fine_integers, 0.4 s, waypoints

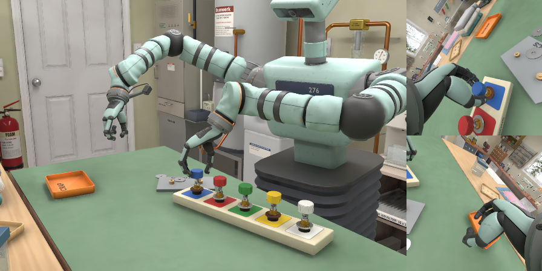R 528 -352 981, -5 17 -98, 96 29 0, 14, tips 15 20 90, 14 58 91, 5 36 63. L 496 -73 945, 0 1 -100, -85 53 1, 33, tips 14 -16 104, 20 -62 106, 5 -62 105. Base. Camera 1191 576 1263, -72 -65 -23, -67 74 0
52835,-35167,98085,-17848,-24055,-1609,1444,1465,2041,9027,1424,5840,9130,530,3650,6276,49592,-7308,94464,-15258,27396,192,3327,1368,-1614,10409,1965,-6195,10556,530,-6206,10484,0,0,0

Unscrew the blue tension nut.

52827,-35190,98073,-17868,-24062,-1584,1423,1475,2029,9029,1391,5834,9140,532,3635,6232,49656,-7307,94460,-2749,31270,65,3284,1421,-1664,10379,1946,-6214,10557,528,-6224,10481,0,-23,1
